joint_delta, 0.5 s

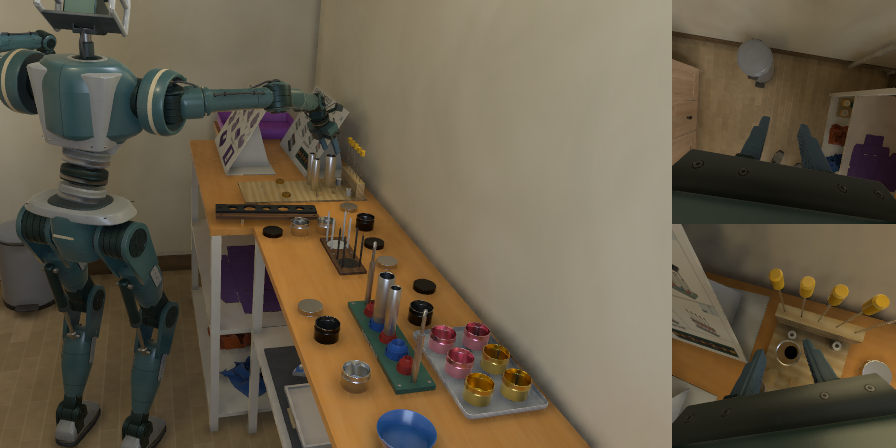R joints 96 55 -117 53 -92 49 -146, 620 -572 154, 43 -27 -86, -51 -86 2, 52. L joints 113 68 -115 84 89 -76 39, 520 480 228, 23 11 -97, 41 -91 -1, 40. Torso joints 438. Base. Camera -1474 -992 830, 90 16 -41, 22 -97 9

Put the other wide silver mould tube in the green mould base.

R450483504470510464497500 B500500500
